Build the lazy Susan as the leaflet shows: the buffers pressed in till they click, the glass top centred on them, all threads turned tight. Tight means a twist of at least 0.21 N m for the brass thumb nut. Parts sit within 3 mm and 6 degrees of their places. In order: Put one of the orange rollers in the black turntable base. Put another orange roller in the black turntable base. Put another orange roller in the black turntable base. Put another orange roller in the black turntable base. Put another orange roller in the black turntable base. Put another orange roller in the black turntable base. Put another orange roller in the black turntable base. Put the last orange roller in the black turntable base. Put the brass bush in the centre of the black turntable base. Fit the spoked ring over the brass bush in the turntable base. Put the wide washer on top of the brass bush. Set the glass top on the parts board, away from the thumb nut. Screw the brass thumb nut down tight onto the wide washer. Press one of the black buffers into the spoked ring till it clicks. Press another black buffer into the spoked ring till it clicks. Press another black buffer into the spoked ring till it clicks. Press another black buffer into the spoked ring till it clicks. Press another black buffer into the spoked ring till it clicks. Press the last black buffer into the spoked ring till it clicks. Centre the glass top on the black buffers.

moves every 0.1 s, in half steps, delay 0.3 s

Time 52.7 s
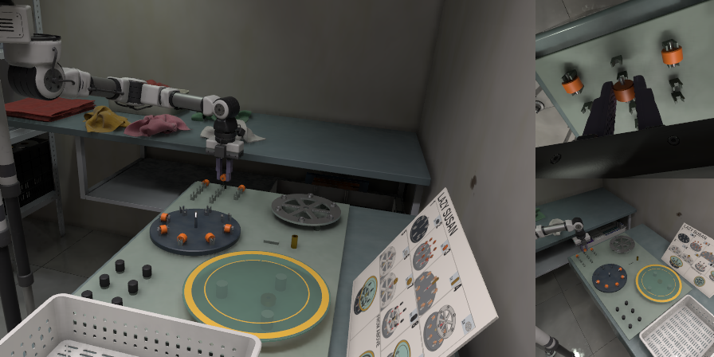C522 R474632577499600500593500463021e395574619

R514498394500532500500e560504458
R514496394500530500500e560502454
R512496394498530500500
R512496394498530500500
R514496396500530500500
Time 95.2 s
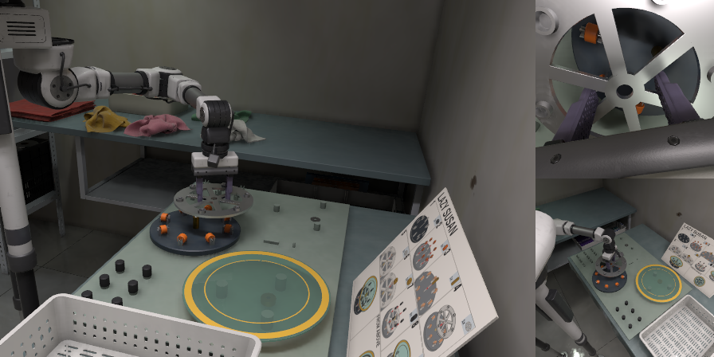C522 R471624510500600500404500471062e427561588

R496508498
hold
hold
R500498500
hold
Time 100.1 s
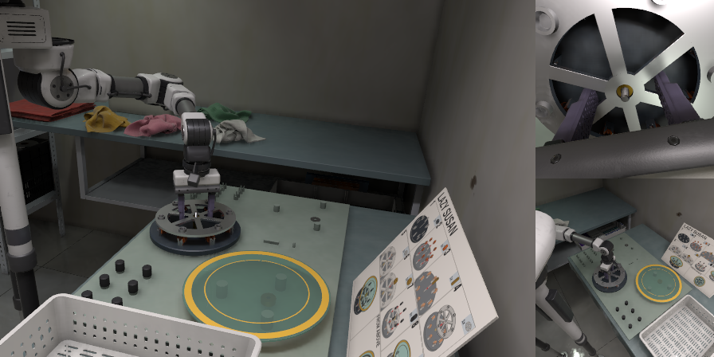C522 R462635506499600500404499471062e427567588

hold
hold
hold
hold
hold
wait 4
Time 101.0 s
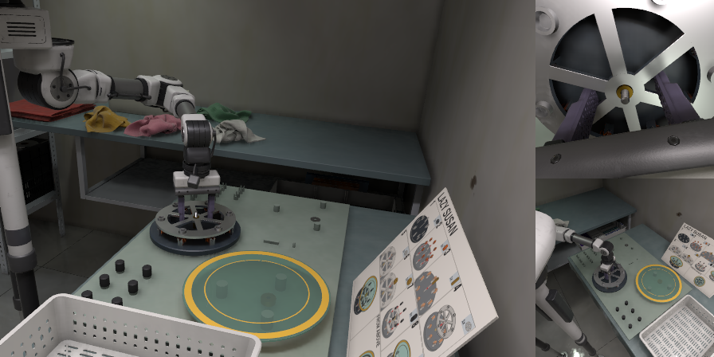C522 R462635506499600500404499471062e427568588

hold
hold
hold
hold
hold
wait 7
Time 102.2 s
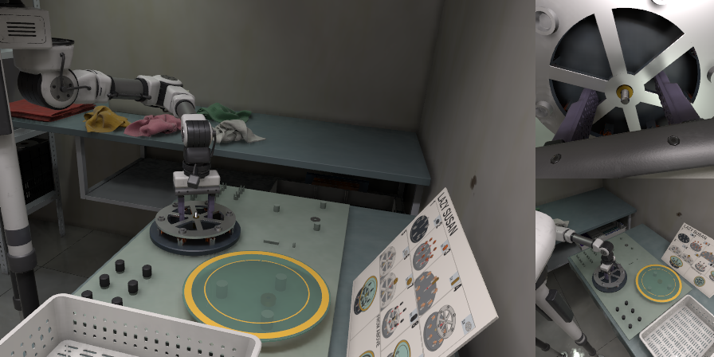C522 R462635506499600500404499471062e427568588

hold
hold
hold
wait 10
R500500500498500500514
hold
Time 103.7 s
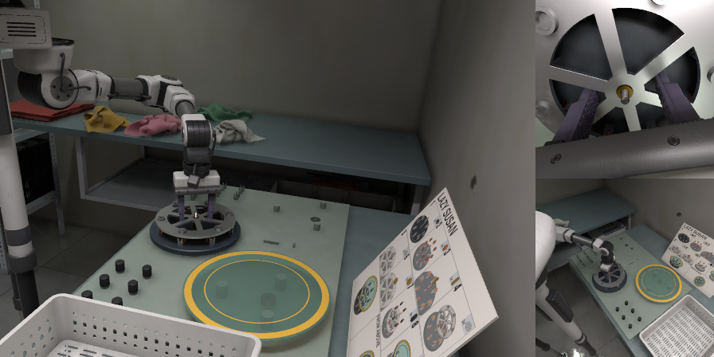C522 R462635506499600500404499471062e427568588

hold
R500500500500500500500
hold
hold
R500500500500500500468
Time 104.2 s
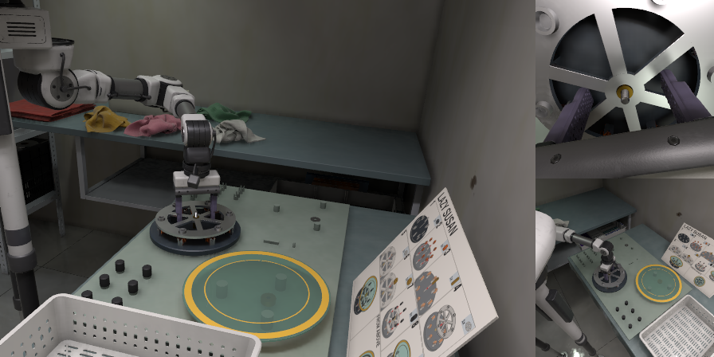C522 R462635506499600500404499471076e427568588

R502480500500498500500
R506456502500496500500
R532452513500490500500
R567460526500482500500
R603474540500478496500
R611488542502478496500
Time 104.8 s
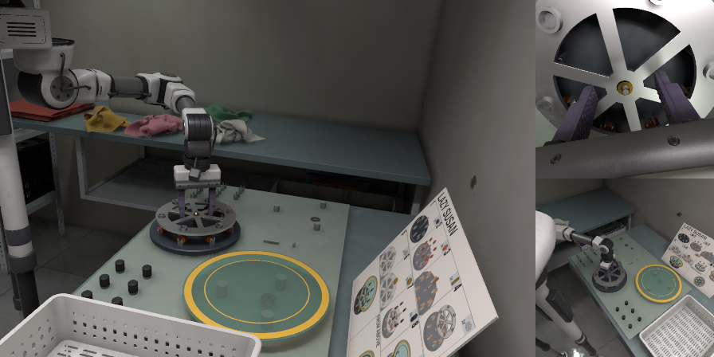C522 R463629506498600499405498468062e427565588

R612492544502478496500
R610492544502480496500
R625494543500478488500e525500477
R639506537499478482500e527510473
R636512515493482484500
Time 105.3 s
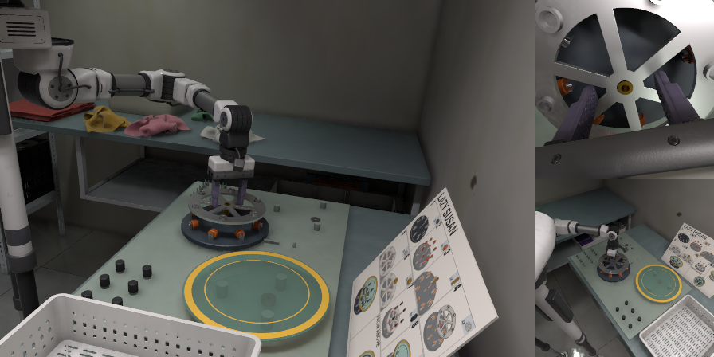C522 R485625517492600501413493451062e432562584

R634510509491482484500
R472504499504504502510 B500500501
hold
hold
hold
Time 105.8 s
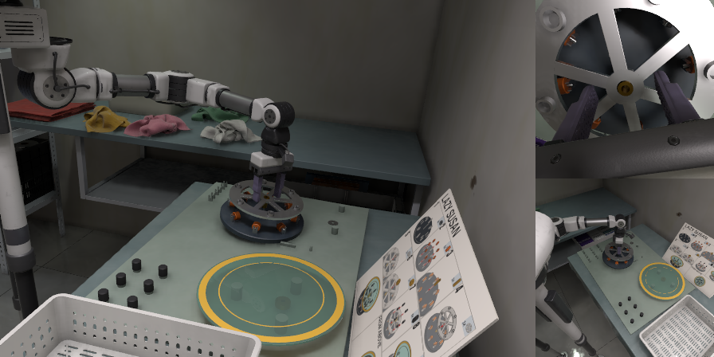C522 R506625525493600503420496440063e438561578

hold
R502502500500500500491
hold
R500500500
hold
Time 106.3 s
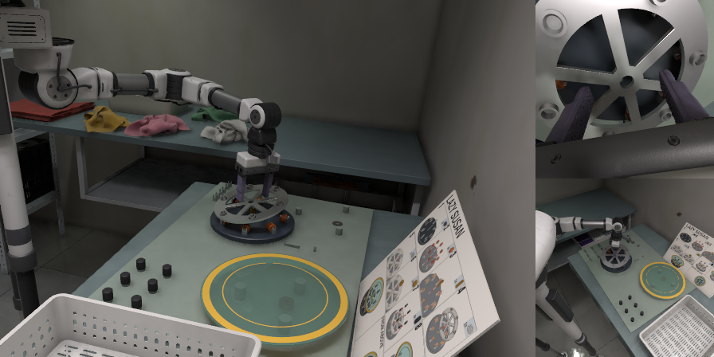C522 R498625525491599504418495443072e435561581

hold
hold
hold
hold
hold
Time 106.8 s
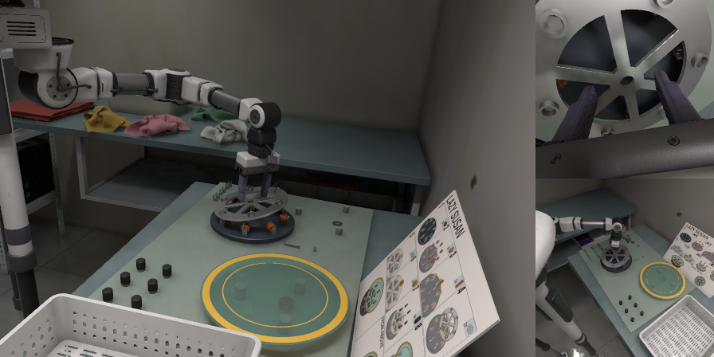C522 R498625525491600504418495443063e435561581

hold
hold
hold
R500500500498502490515
R498500500499504480500
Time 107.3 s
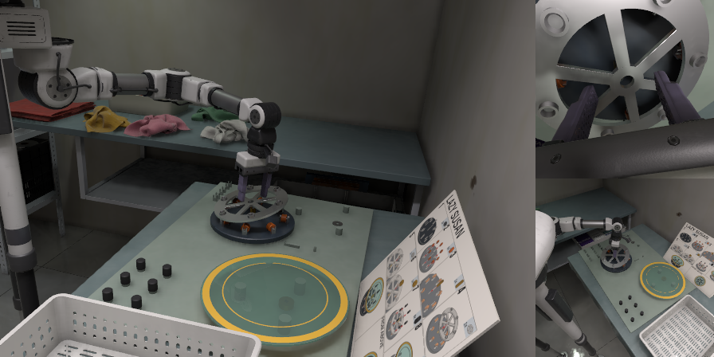C522 R498625525491600504418495443063e435561581

R494502500499504474500
R494504500499504470500
R496508500499504468500
R496510500499504472500
R500514500499502482500
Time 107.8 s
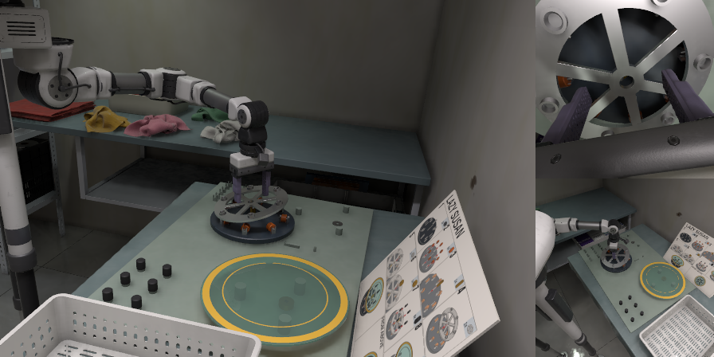C522 R497625525509600503417510445078e429561587

R504518500
R506518500
R504514500
hold
R500502500
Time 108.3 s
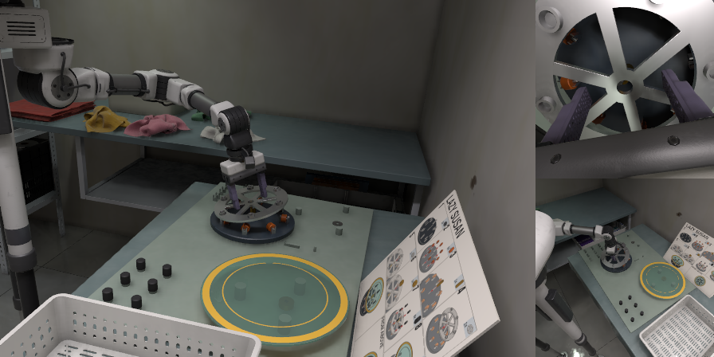C522 R497629525523597502418521447078e424564591

R500502500500500500460
R500502500500500500460
R500500500500500500460
hold
R500500500500500500460
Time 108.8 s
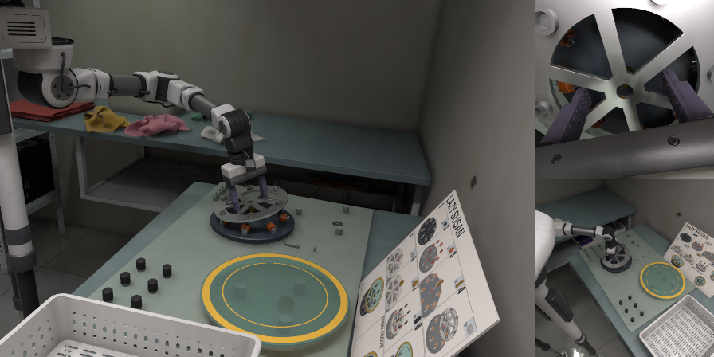C522 R498631525523597502418521447078e424565590

R500500500500500500460
R500500500500500500460
R500500500500500500460
hold
hold
hold
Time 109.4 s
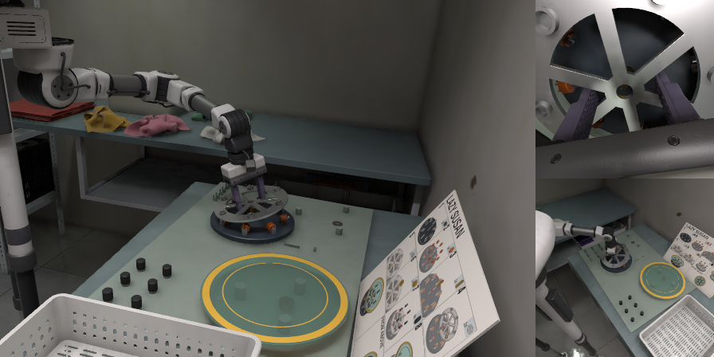C522 R498630525523597502418521447062e425565590

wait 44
R500494500
R500490500500502502500
R502486500500508508500
R504486500499516516500
R506488500501520520500
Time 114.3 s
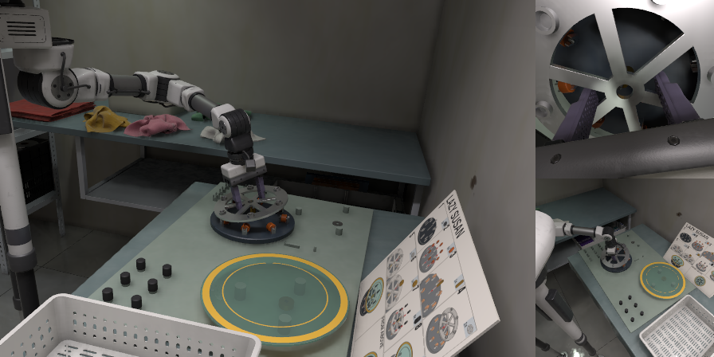C522 R498630525523597502418520447062e425564590

R506492498501520520500
R506492500499520520500
R504494500499518518500
R502496500500512512500
hold
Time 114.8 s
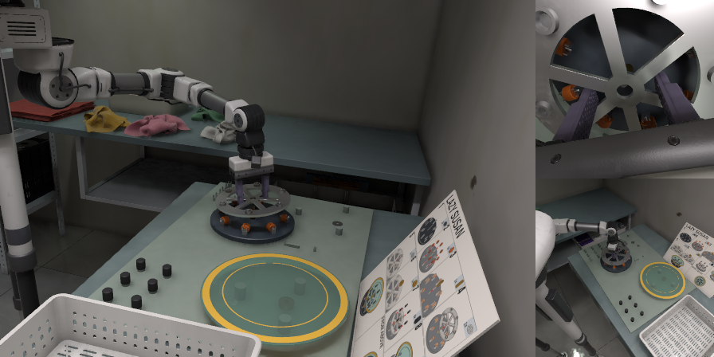C522 R499628525505600500408505462062e430562586

hold
hold
hold
hold
hold
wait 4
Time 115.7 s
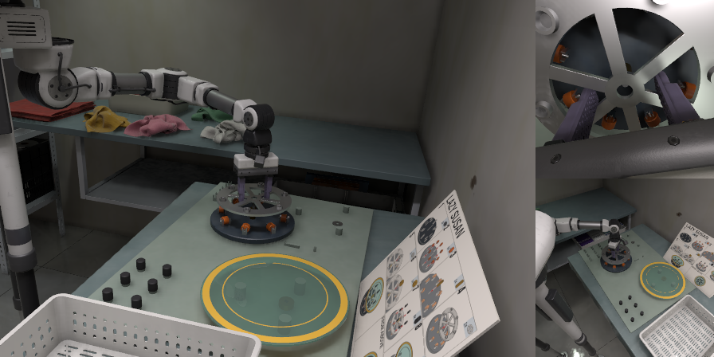C522 R499627525500600499406500467062e432561584

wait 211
R500510502500502500500
R500524502498504502500
R500528500
R500522500
R498514500
R500508500
R500506500
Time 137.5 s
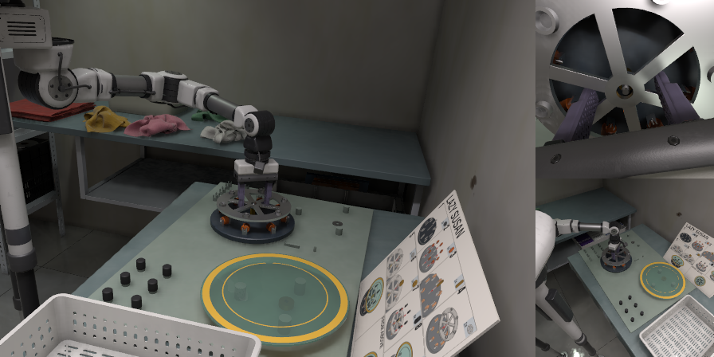C522 R499633525499600498405499469062e432564584

R500510500
R500512500
R500514500
hold
hold
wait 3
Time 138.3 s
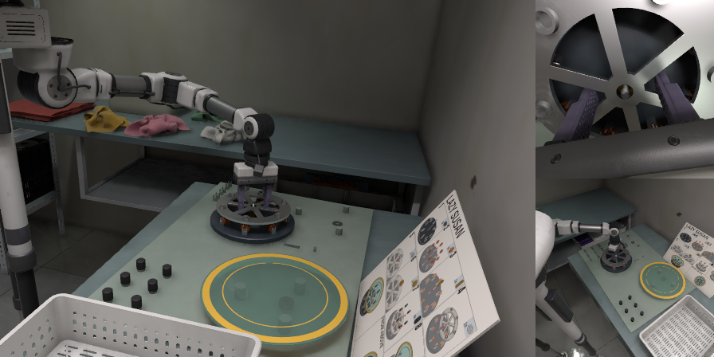C522 R499634525499600498405499469062e432565584

R500494500
R500476500
R500462500e498484504
R498460500e500486502
R500476500e498494502
R500490500
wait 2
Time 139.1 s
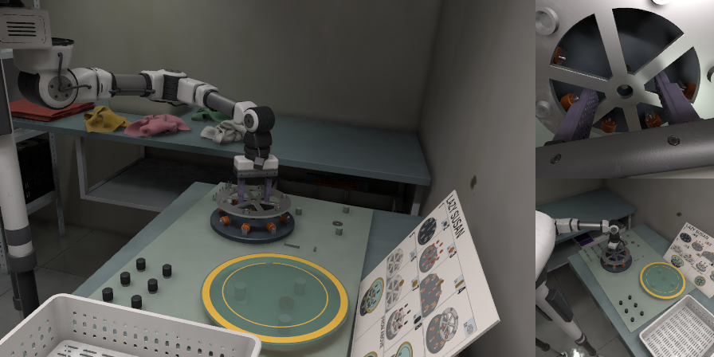C522 R499627525499600498405499469062e432562585

hold
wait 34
R500512500
R500526500
R500528500
R502522500
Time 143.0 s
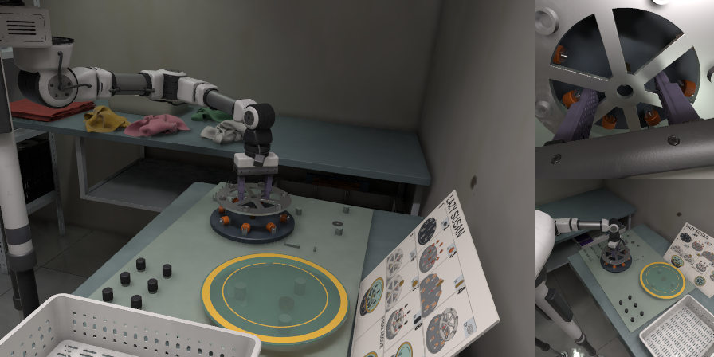C522 R499627525499600498405499469062e432562584

R500514500
R500508500
R500506500
R500510500
R500512500
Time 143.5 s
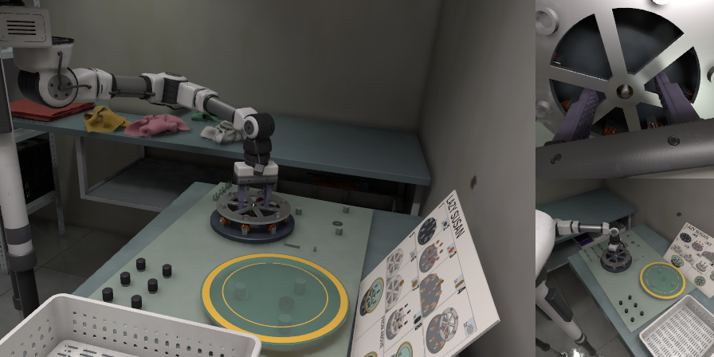C522 R499634525499600498405499469062e432565584

R500514500
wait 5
R500494500
R500476500
R500462500
R498460500
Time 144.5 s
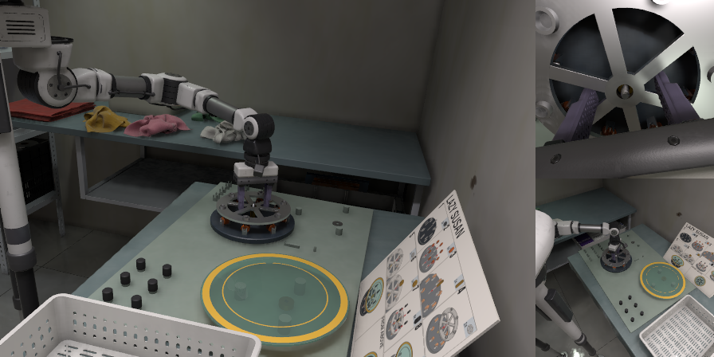C522 R499634525499600498405499469062e432565584

R500474500
hold
hold
hold
hold
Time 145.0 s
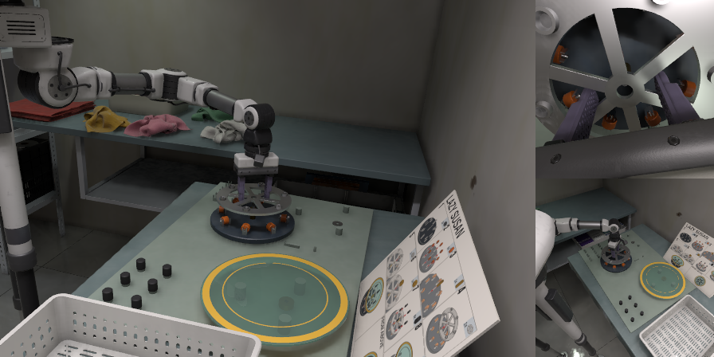C522 R499627525499600498405499469062e432562585

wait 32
R500512500
R500526500
R500528500
R500522500
R500514500
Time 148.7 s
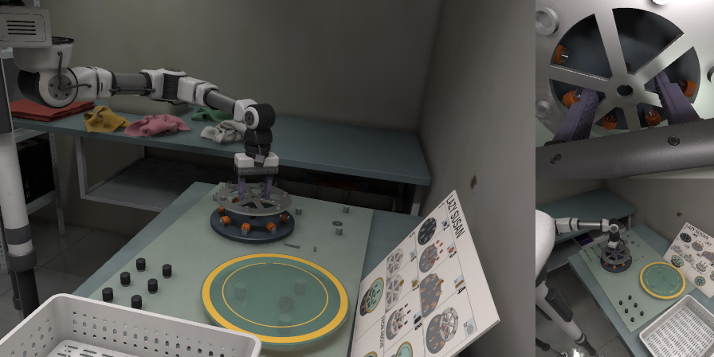C522 R499629525499600499405499469062e432563584

R500510500
R500506500
R500510500
R500512500
R500514500
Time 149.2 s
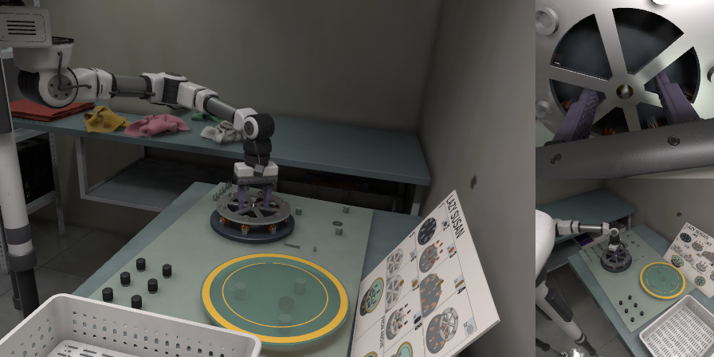C522 R499634525499600498405499469062e432565584

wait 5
R500496500
R500476500
R500462500
R498460500
R498476500
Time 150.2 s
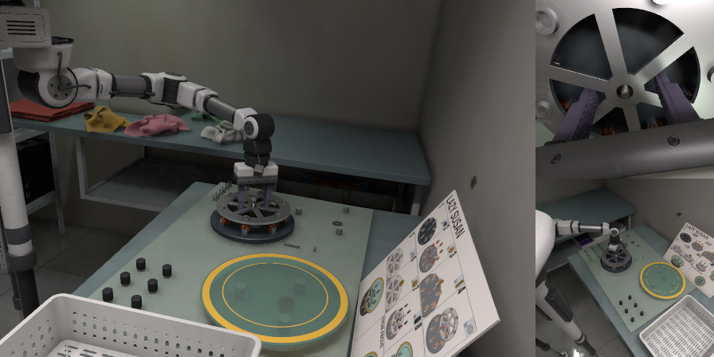C522 R499632525499600498405499469062e432564584

R500490500
hold
hold
hold
hold
hold
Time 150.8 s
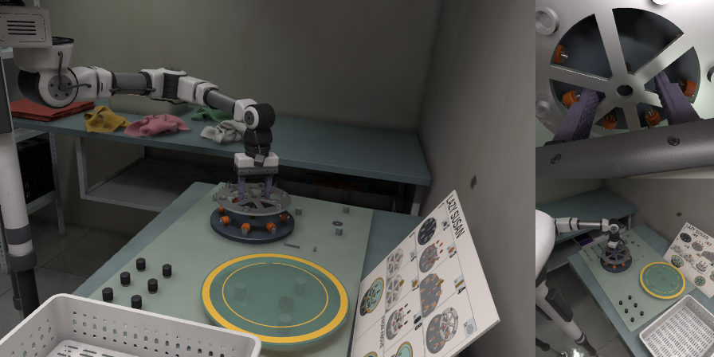C522 R499627525499600498405499469062e432561585

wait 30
R500512500
R500526500
R500528498
R500520498
R500514500
R500510502
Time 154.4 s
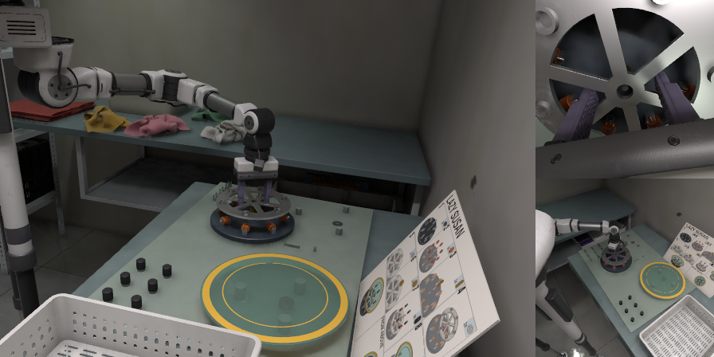C522 R499632525499600498405499469062e432563584

R500506500
R500510500
R500512500
R500514500
hold
hold
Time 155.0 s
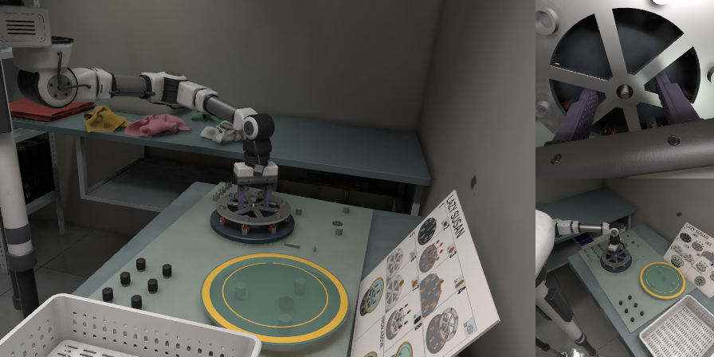C522 R499634525499600498405499469062e432564584

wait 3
R500494500
R500476500e500492502
R500462500e500488502
R498460500
R500474500
hold
hold
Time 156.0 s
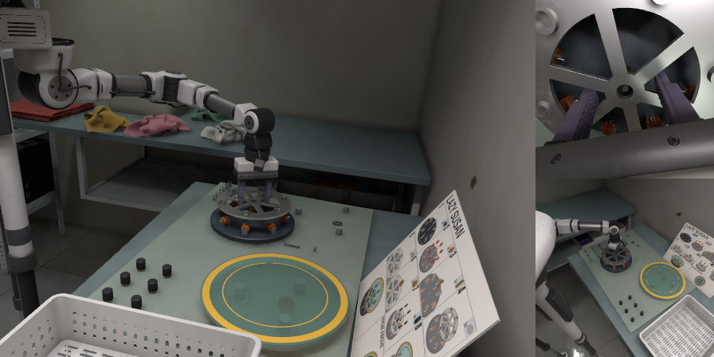C522 R499628525499600498405499469062e432562584

hold
hold
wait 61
R500510500
R498524500
R498528498
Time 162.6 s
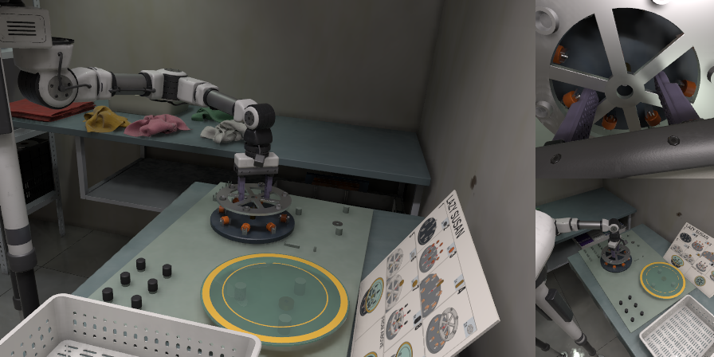C522 R499627525499600498405499469062e432562584

R500520498
R500512500
R500508500
R500506500
R500508500
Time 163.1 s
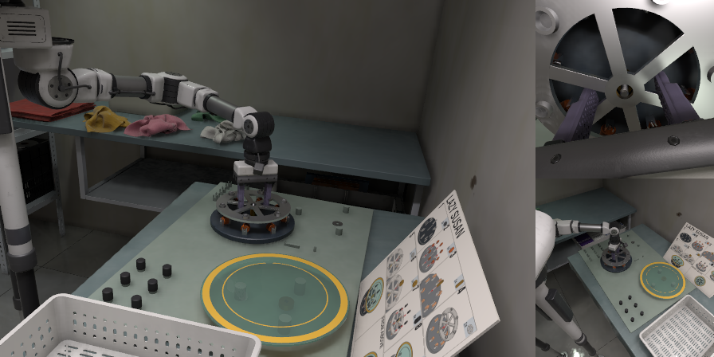C522 R499633525499600498405499469062e432565584

R500506500
R500504500
hold
hold
hold
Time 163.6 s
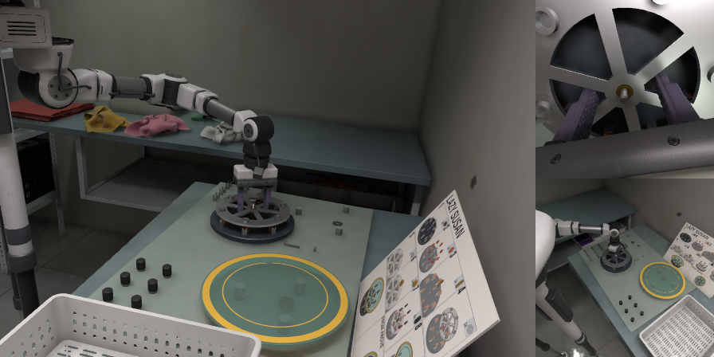C522 R499635525499600499405499469062e432566584

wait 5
R498498500
R484498497
R468498493
R454498488
R448500488500500502500
R452500488
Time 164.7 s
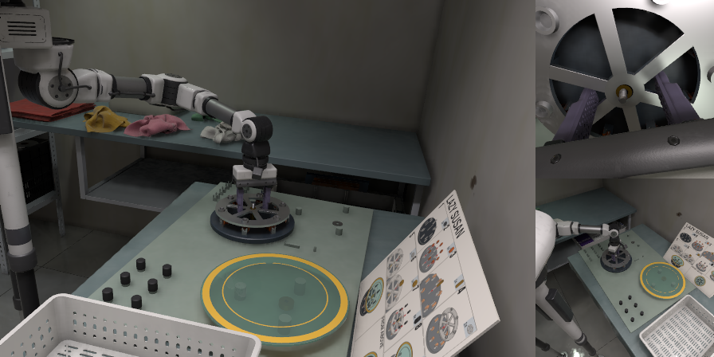C522 R497635524500600499405500469062e431566585

R456500488
R468500491
hold
hold
hold
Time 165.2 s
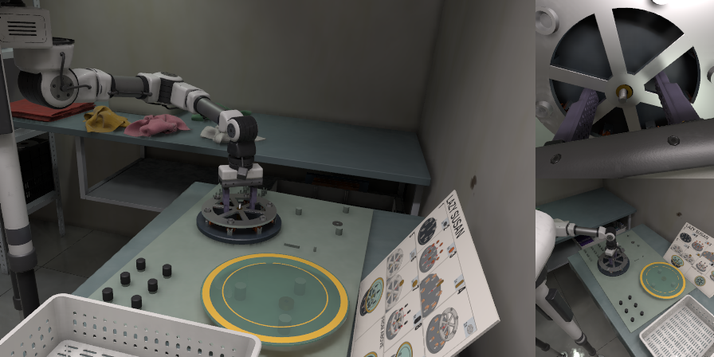C522 R489635523500600499405500468062e427565588

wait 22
R486500493
R479500483
R469500471
R463500459
R466500457
R468500457
R468500455e510514488
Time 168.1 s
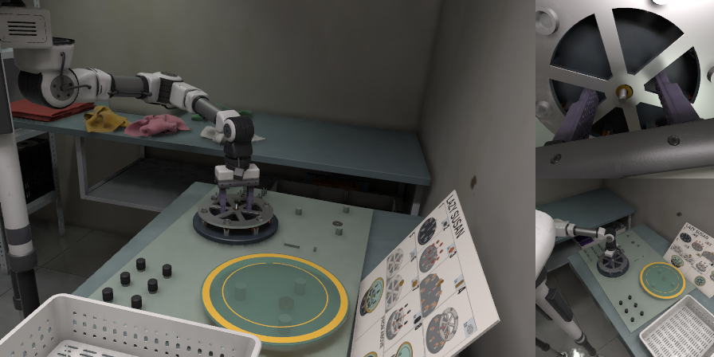C522 R486635520500600499405500468062e427565588

R468500455
R468500455
R470500457
R469500459
R479500471
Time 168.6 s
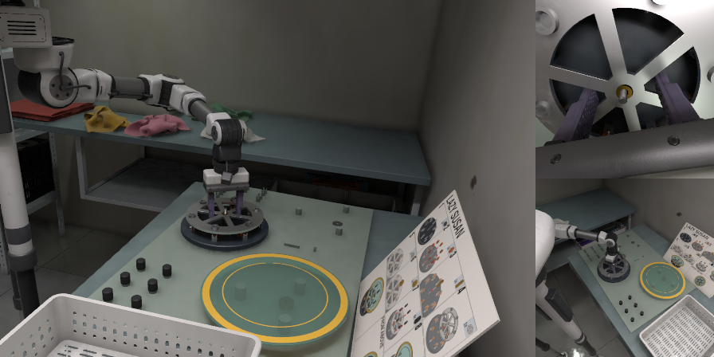C522 R479635512500600500405500468062e429567586

hold
R496500494
R498500498
hold
hold
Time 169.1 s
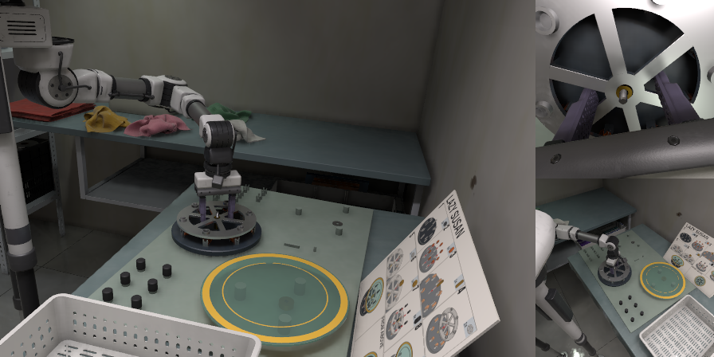C522 R476635507500600500405500468062e431567585

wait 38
R500498500500500500514
hold
hold
hold
hold
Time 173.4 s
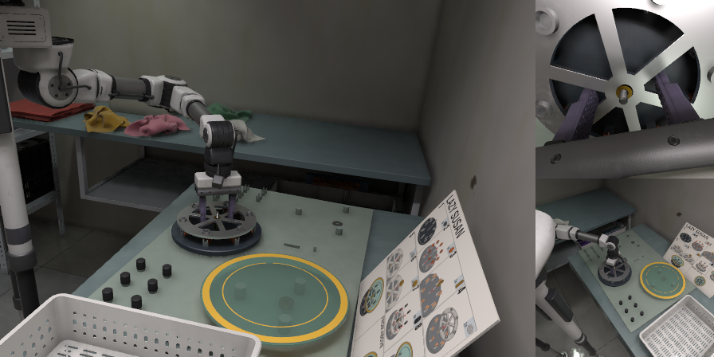C522 R476635507500600499405499468062e431567585

hold
R500490500
R498468500
R510450506500502500500
R535448521500508500500
R561464534500512500500
